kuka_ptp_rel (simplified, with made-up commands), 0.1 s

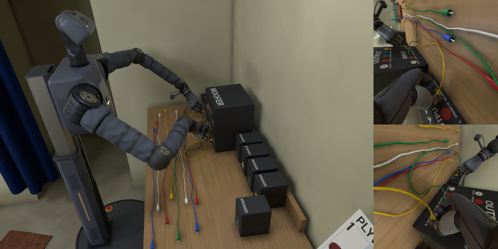R joints 51 22 -79 91 26 -46 -30, 575 19 68, 69 -15 -71, 1 98 -20, 0, tips 15 37 124, 16 58 125, 7 45 63, -10 43 56, -22 42 51. L joints 77 57 -119 70 -12 26 18, 608 376 44, 70 7 -72, 10 97 20, 0, tips 15 -38 124, 16 -58 126, 6 -45 63, -10 -43 56, -22 -42 51. Torso joints 724. Base. Camera 335 -1157 915, 10 84 -53, 98 -16 -7

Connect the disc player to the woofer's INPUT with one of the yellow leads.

R: PTP_REL {A1 0.91, A2 0.03, A3 -0.67, A4 -1.59, A5 2.59, A6 1.86, A7 -2.32}
L: PTP_REL {A1 -0.11, A2 -1.60, A3 -0.06, A4 -3.10, A5 0.03, A6 2.53, A7 0.21}
SET_base({forward -0.2, left 0.0, turn_left 0.04})
